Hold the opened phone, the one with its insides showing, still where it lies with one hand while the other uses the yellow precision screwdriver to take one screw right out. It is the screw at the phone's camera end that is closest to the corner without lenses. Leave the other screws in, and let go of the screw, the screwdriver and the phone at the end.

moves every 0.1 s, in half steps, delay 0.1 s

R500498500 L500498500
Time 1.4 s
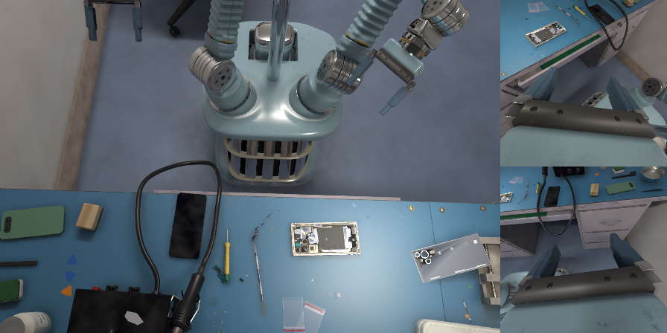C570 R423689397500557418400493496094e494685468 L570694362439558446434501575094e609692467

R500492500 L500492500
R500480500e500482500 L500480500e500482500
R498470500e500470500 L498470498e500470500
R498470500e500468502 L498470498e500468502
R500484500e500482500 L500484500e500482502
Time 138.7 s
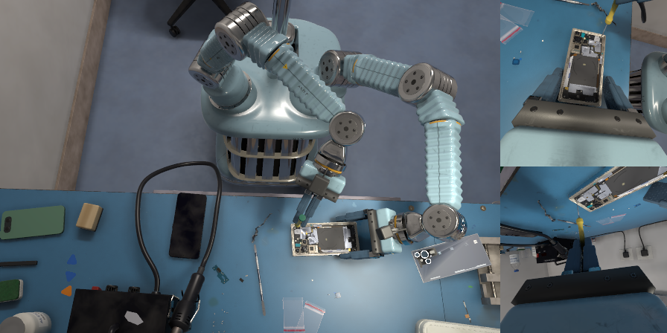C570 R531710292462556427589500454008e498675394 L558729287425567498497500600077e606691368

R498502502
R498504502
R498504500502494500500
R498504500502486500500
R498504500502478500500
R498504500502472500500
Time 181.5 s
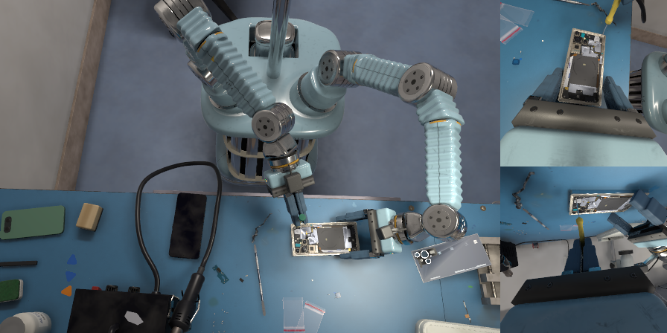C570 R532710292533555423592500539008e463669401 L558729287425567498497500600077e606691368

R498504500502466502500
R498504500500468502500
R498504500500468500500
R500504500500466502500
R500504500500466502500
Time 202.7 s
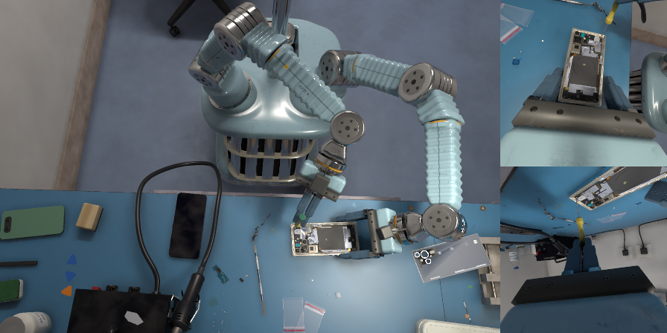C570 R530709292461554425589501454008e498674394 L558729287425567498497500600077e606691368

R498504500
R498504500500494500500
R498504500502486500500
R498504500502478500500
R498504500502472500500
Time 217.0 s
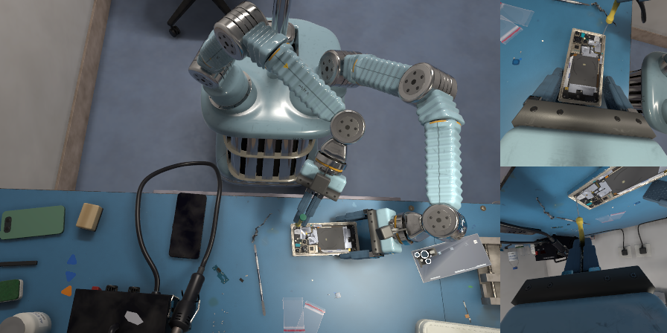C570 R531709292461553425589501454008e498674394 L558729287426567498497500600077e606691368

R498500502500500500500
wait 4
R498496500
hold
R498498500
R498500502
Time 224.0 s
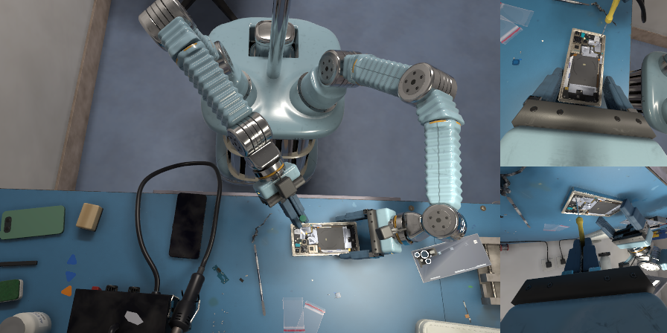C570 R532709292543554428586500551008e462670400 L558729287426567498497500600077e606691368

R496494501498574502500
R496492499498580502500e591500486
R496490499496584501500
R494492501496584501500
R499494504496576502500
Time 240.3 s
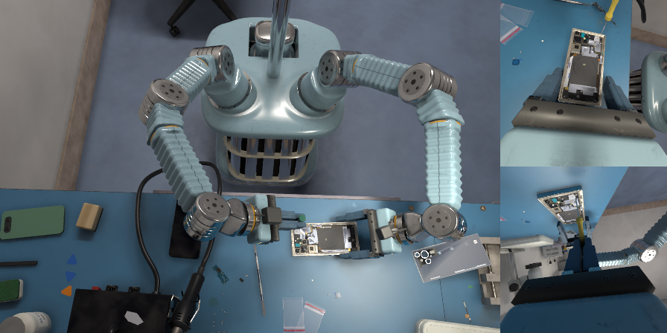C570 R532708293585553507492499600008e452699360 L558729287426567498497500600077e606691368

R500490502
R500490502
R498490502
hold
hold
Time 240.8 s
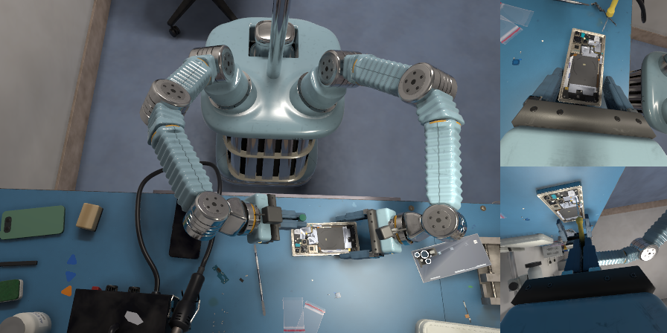C570 R532706293585553507492499600008e453698360 L558729287426567498497500600077e606691368

hold
R502504502500516500500
R502510502500534500500
R500506502500556500500
R498502500498572500500
R496500499498582502500
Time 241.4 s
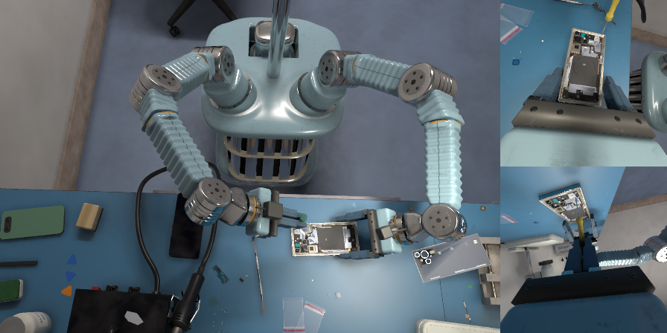C570 R533708292584553484519499598008e445687375 L558729287426567498497500600077e606691368

R496500499500584502500
R494498499500582502500
R494496501498574500500
R494494503498564500500
R494494503498558500500
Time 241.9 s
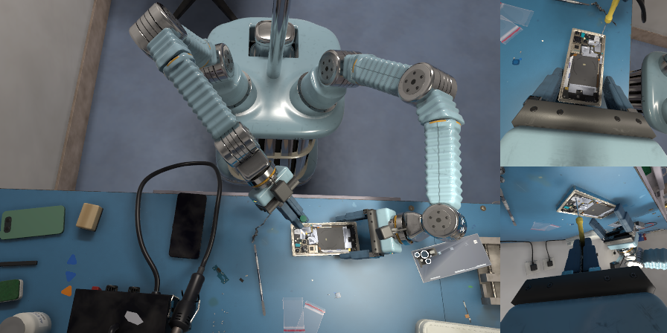C570 R532709292558553438573500569008e453673394 L558729287426567498497500600077e606691368

R496494502498558500500
R496494501498564500500
R494494499498574500500
R494492499498582500500
R494492501496584501500
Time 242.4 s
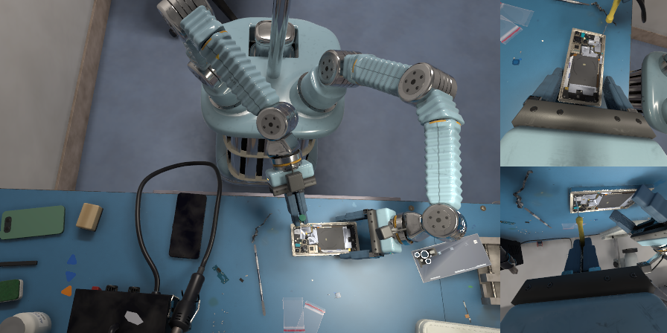C570 R531709292519554418598500522008e470668402 L558729287426567498497500600077e606691368

R496494502496584502500
R496494502498572502500
R499496504498558502500
R497498504498534500500
R498502502498516500500
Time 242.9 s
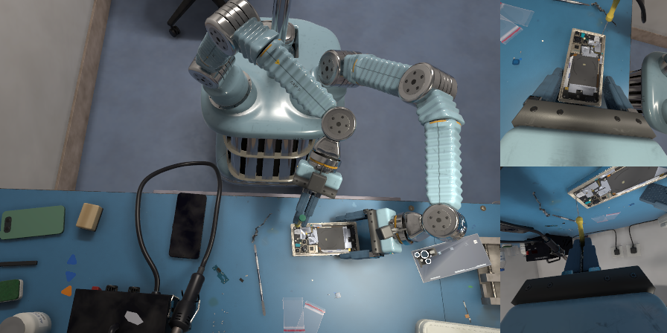C570 R530708292465552422591501460008e495673395 L558729287425567498497500600077e606691368

R496502501
hold
hold
R498498502
hold
hold
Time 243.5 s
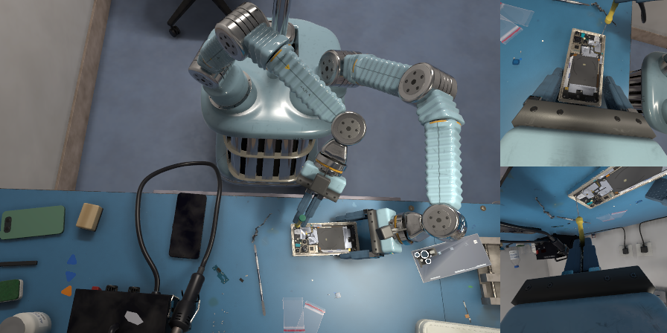C570 R530709292460552425588501453008e499675394 L558729287425567498497500600077e606691368

hold
hold
R498496502
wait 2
R496496502
R496496502498500500500
hold
R498498502
hold
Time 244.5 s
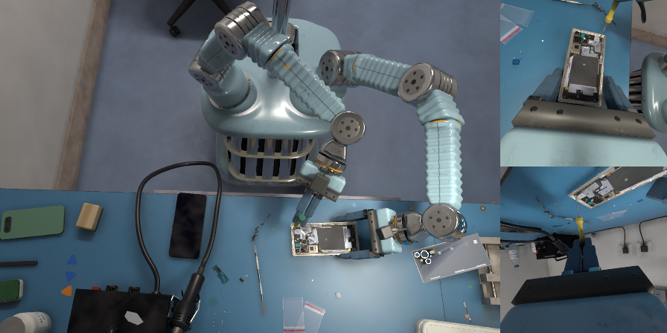C570 R530709292460551424588501453008e498674394 L558729287425567498497500600077e606691368

R498500502
hold
R498500502500498500500
R498500500500496500500
R498500500500492500500
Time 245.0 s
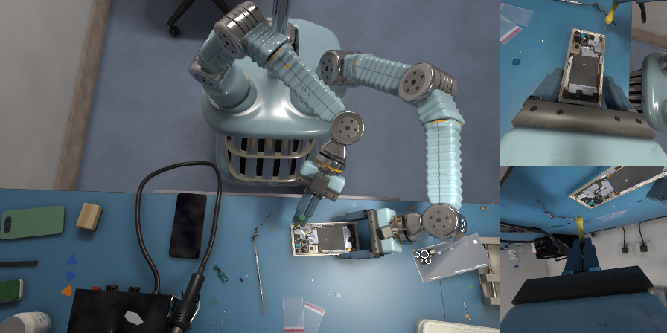C570 R530709292460551423589501454008e498674395 L558729287425567498497500600077e606691368

R498500500500486500500
R498500500500482500500
R498500500502480500500
R498500500502478500500
R498498502502476500500
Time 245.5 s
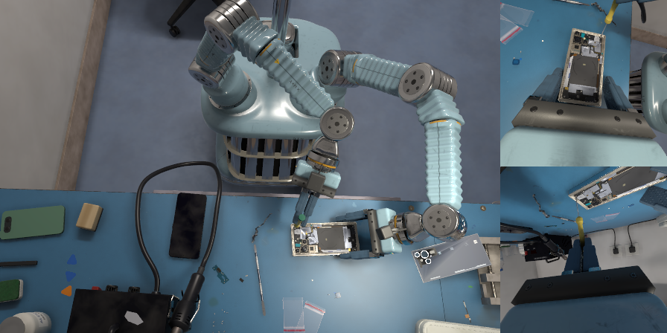C570 R530709292473551418595500468008e491671397 L558729287425567498497500600077e606691368

R498498502500478500500
R498498502500480500500
R500498502500482500500
R498498502500486500500
R498498500500492500500
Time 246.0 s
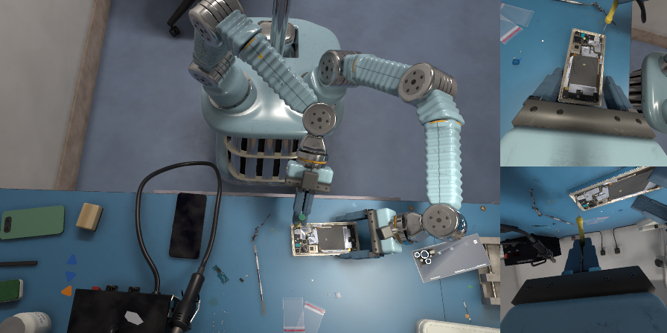C570 R531709292486551415599501484008e485670399 L558729287425567498497500600077e606691368

R498498500502496500500
hold
R498498502500500500500
hold
hold
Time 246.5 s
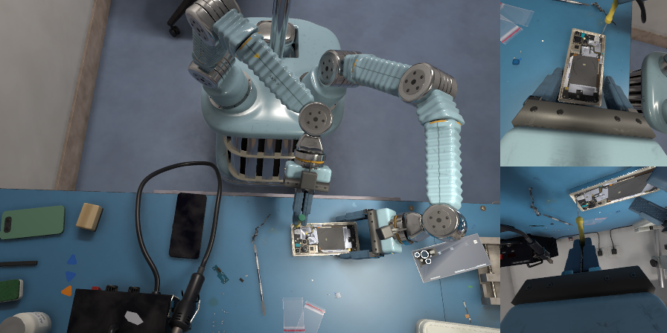C570 R531709292488551415599501486008e483669400 L558729287425567498497500600077e606691368

R498496500
hold
hold
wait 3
R498494502
hold
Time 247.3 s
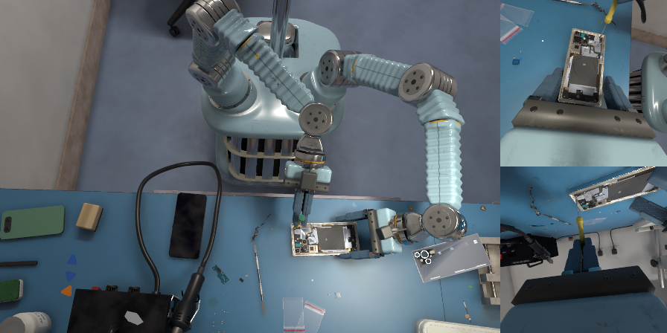C570 R531709292488551415599501486008e483669400 L558729287425567498497500600077e606691368

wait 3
R498496502
hold
hold
R498496502
R498494502
hold
R498494502
hold
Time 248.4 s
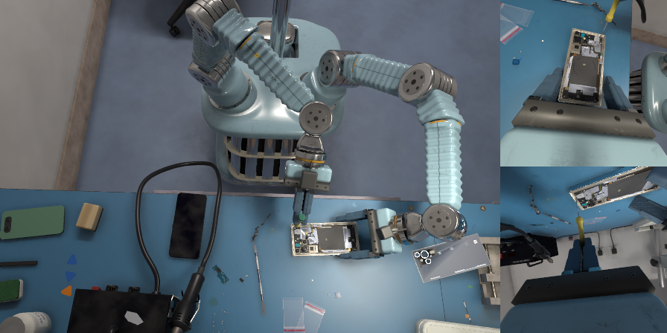C570 R531709292488551415599501486008e483669400 L558729287425567498497500600077e606691368

R498494502
R498492500
R498490500
R498488502
R498488502
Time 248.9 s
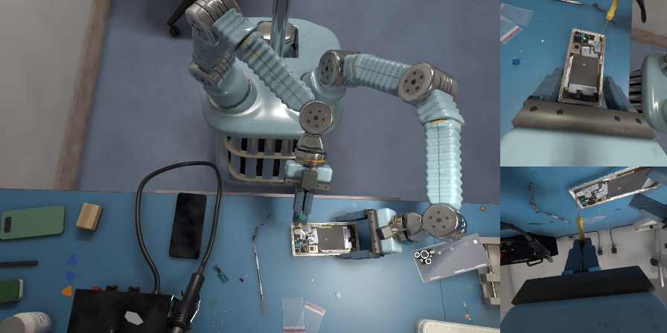C570 R531707292488551415599501486008e483669400 L558729287425567498497500600077e606691368

R498486502
R498488502
hold
hold
hold
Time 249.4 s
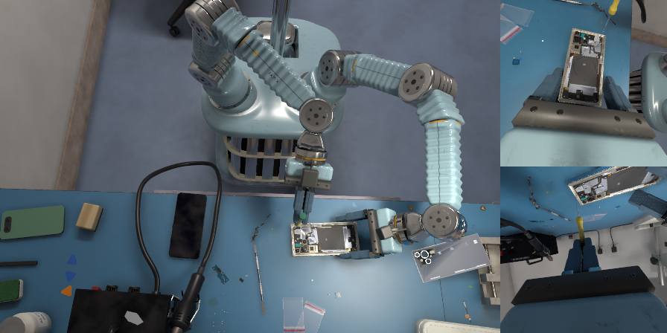C570 R531705292488551415599501486008e483669400 L558729287425567498497500600077e606691368

R498490500
R498482500
R498468502
R498458502 L498496502500500500510
R496458502501496504500 L498496502500500500509
R496468501501492508500 L498496502500500500507
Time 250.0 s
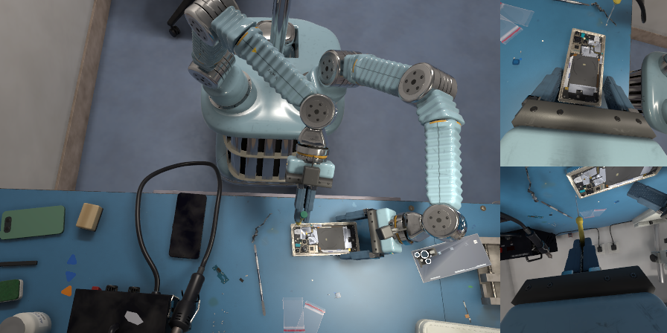C570 R530699292488551415599501487008e482669400 L558729287425567498497500600087e606691368

R492478499504488516500
R488484498507482521500
R483490496509476527500 L502490502
R481494496510468535500 L506480501
R477502497511462543500 L512462502
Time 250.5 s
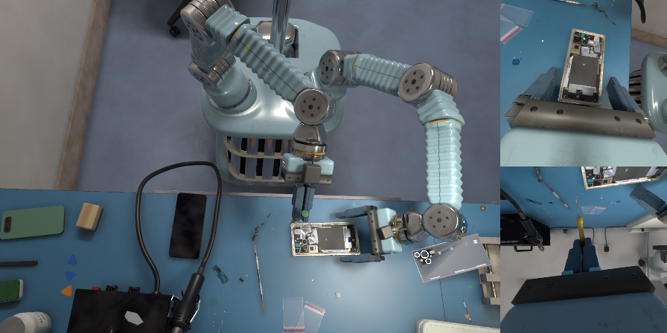C570 R529695291491554416599516500008e480669399 L558728287425566498497500600094e606691368

R475506495514458547500 L518448502
R475508495514460545500 L531438502
R477508495513462543500 L543434503
R477508497511464541500 L555424503
R477508497511466541500 L563418502
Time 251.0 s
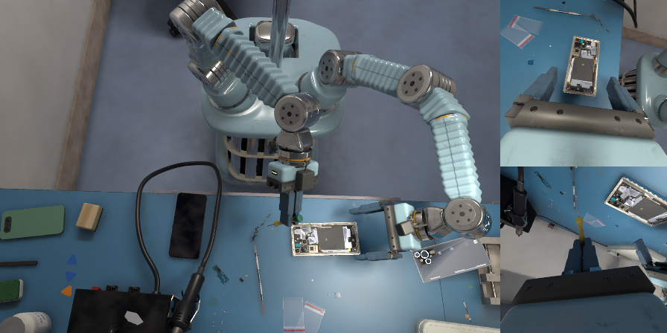C570 R523697289497561421580549535008e474669398 L565716287425567498497500600094e605692367

R477508497511464539500 L555430503
R479510497511464539500 L537454503
R477510497511462539500 L515478504e471550449
R477510497509462539500 L502492504e482530472
R477510497509462537500 Le493512489
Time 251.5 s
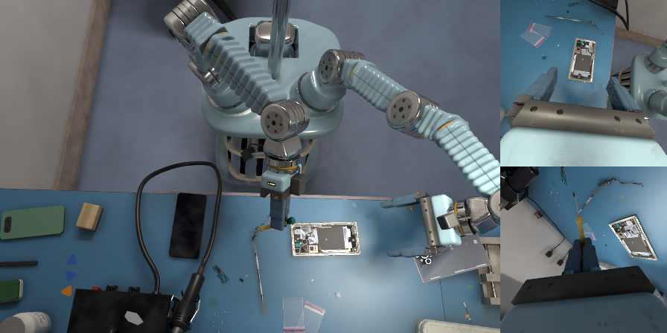C570 R517701288499569427540567563008e470671395 L577702287426567498497500600094e600703355

R477508497509462535500
R477510497509460535500
R477510497509460535500 L499498504
R477512497508460533500
R477512497508460533500
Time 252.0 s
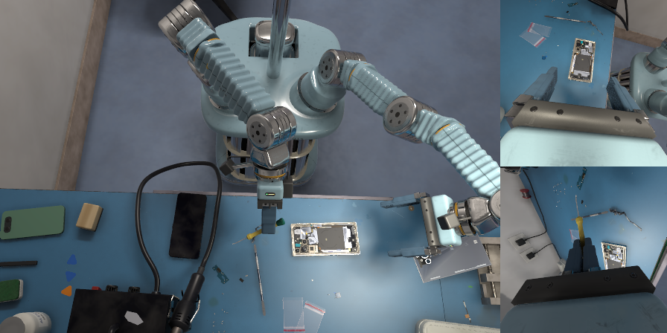C570 R512704287501573432499568573008e468672393 L576702287425567498497500600094e600703354

R477510497508458533500
R479510497508458531500
R477512497508458531500
R477512497506456531500
R479510497508456529500
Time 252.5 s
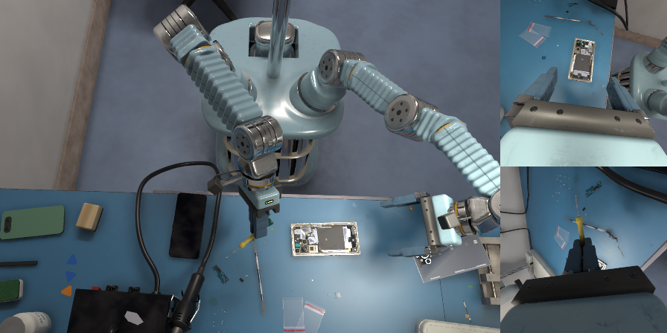C570 R507708285503579438455556570008e465673390 L576702287425567498497500600094e600703355

R477512497508454529500
R475514497508450531500
R473516497508446533500
R473518495510444535500
R473520495510444535500
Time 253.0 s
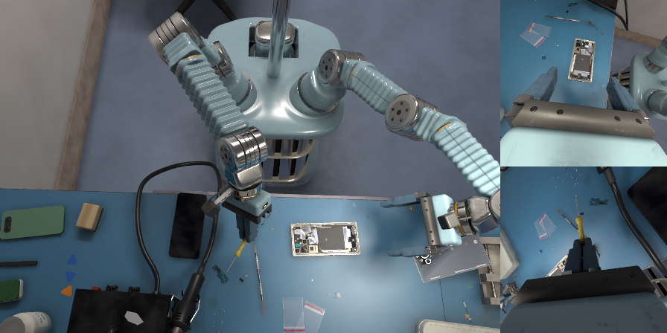C570 R502711284505584446417534545008e462675387 L576702287425567498497500600094e600703355

R475520497510448533500
R477522497508456529500
R482520498505464524500
R484520500504470518500
R488520500503478512500
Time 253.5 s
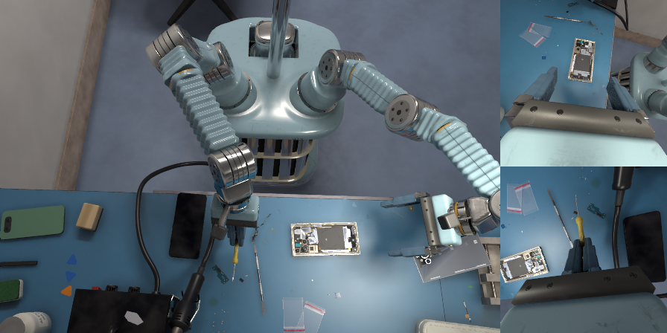C570 R496717283503589455401507508008e461678382 L576702287425567498497500600094e600703355

R492522499503486508500
R496526501
R498532502500498502500
R498528502
R498518502
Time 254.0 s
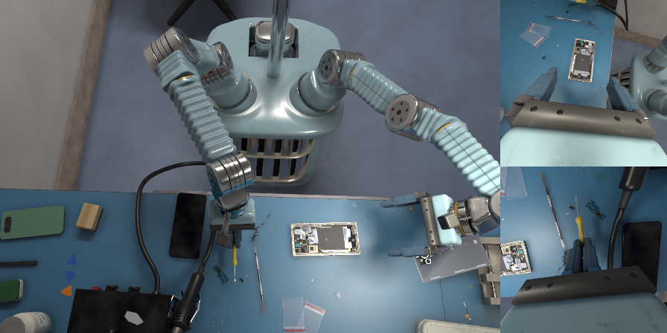C570 R494725283502590457400500496008e460679381 L576702287425567498497500600094e600703355

R498506502
hold
R500498502
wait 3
R498498502
R498502502
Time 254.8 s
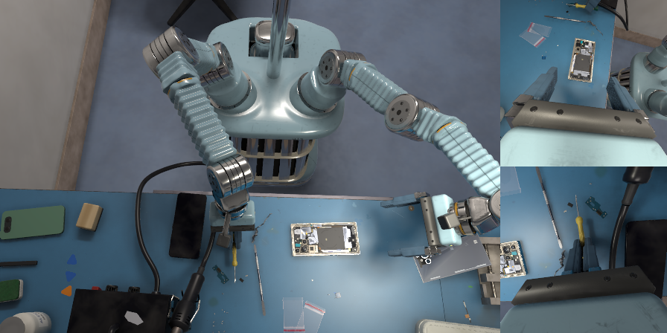C570 R494728283502590457400500496008e459679381 L576702287425567498497500600094e600703355

R498506502
R500510502
R500508502
R500506502500500500510
R498500502500500500504
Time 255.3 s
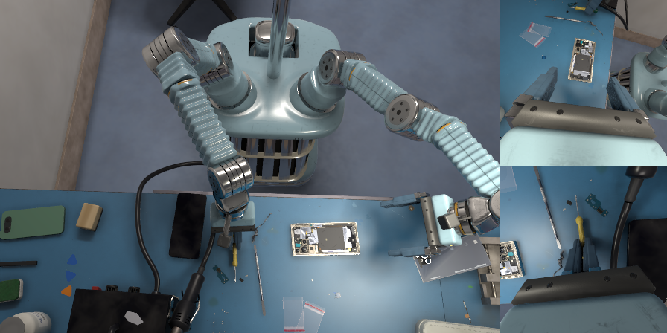C570 R494730283502590457400500496008e459679381 L576702287425567498497500600094e600703355

R498498502498500500511
hold
R498496502500500500500
hold
hold
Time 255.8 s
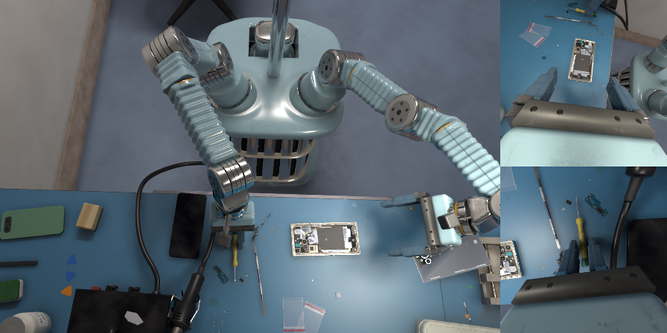C570 R494730283502590456400500496021e459679381 L576702287425567498497500600094e600703355

R500498502
hold
hold
hold
R499490504
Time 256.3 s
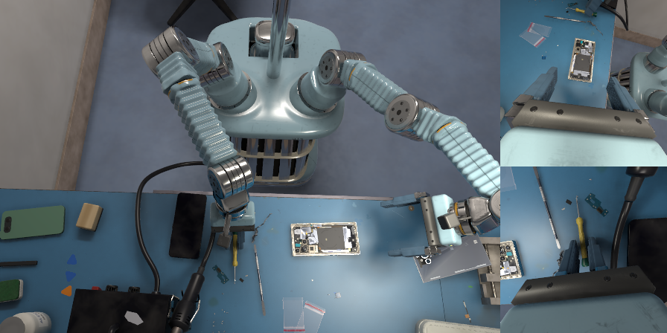C570 R494730283502590457400500496021e459679381 L576702287425567498497500600094e600703355

R499478506
R500460512
R499446520500500500510
R498438534
R498438547500500500523
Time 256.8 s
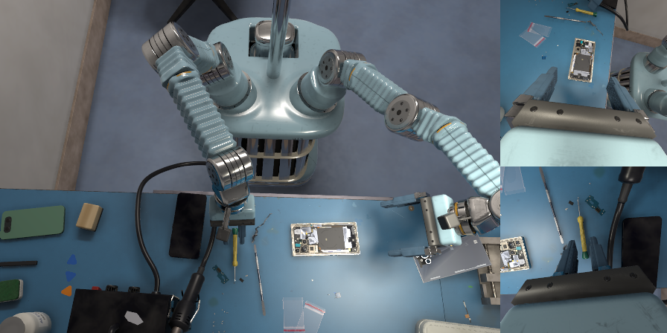C570 R494721287502590457400500496031e459677384 L576702287425567498497500600094e600703355

R498438561
R499440569500500500512
R499450559
R499468540
R498484518
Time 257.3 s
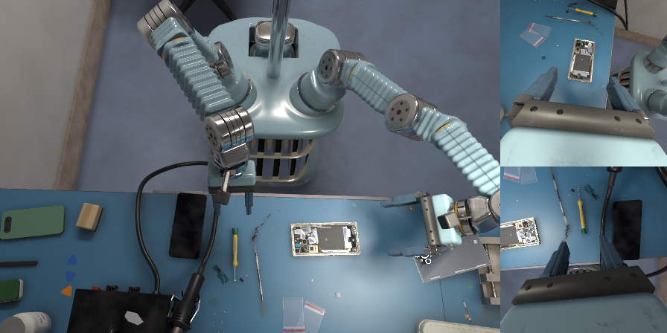C570 R494708300502590456400500496057e456672395 L576702288425567498497500600094e600703355

hold
hold
hold
hold
hold
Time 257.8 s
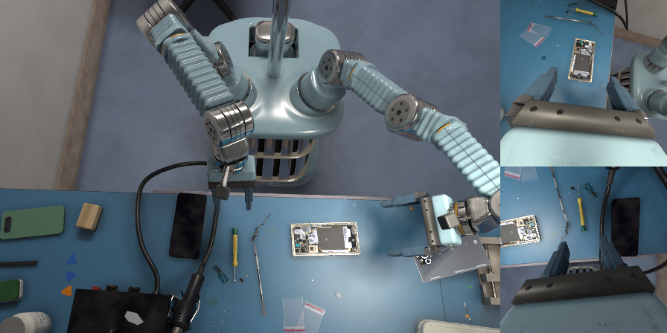C570 R494708301502590457400500496057e456672396 L576702287425567498497500600094e600703355

hold
hold
hold
hold
hold
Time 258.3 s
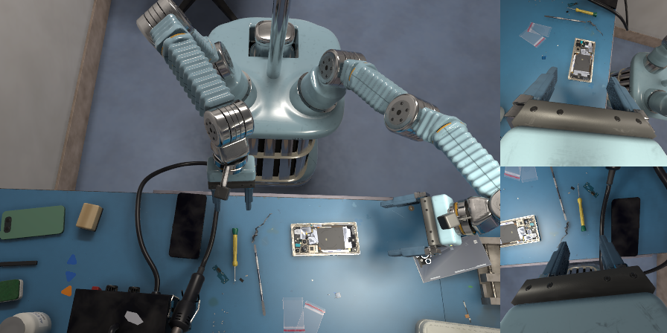C570 R494708301502590457400500496057e456672396 L576702287425567498497500600094e600703355

done
